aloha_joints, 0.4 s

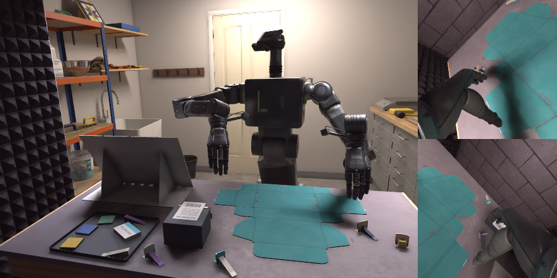R joints 82 30 -81 89 58 -63 41, 582 -71 1062, 5 1 -100, 93 37 5, 96, tips 15 -12 123, 21 106 124, 4 106 125, -13 107 122, -28 104 102. L joints 22 33 1 110 31 -101 14, 452 348 987, -14 -1 -99, -99 -8 14, 96, tips 15 12 123, 21 -106 124, 4 -106 125, -13 -107 122, -28 -104 102. Torso joints 386. Base. Camera 1507 281 1414, -89 -39 -24, -39 92 -4
[0.381, 0.573, 0.010, 1.925, 0.541, -1.760, 0.251, 1.00, 0.015, 0.012, 0.123, 0.021, -0.106, 0.124, 0.004, -0.106, 0.125, -0.013, -0.107, 0.122, -0.028, -0.104, 0.102, 1.437, 0.525, -1.420, 1.548, 1.006, -1.102, 0.715, 1.00, 0.015, -0.012, 0.123, 0.021, 0.106, 0.124, 0.004, 0.106, 0.125, -0.013, 0.107, 0.122, -0.028, 0.104, 0.102, 0.386, 0.000, 0.000, 0.000]

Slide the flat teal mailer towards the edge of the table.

[0.371, 0.571, 0.011, 1.924, 0.539, -1.749, 0.250, 1.00, 0.015, 0.012, 0.123, 0.021, -0.106, 0.124, 0.004, -0.106, 0.125, -0.013, -0.107, 0.122, -0.028, -0.104, 0.102, 1.370, 0.290, -1.468, 1.187, 1.136, -1.077, 0.507, 1.00, 0.015, -0.012, 0.123, 0.021, 0.106, 0.124, 0.004, 0.106, 0.125, -0.013, 0.107, 0.122, -0.028, 0.104, 0.102, 0.390, 0.000, 0.000, 0.000]
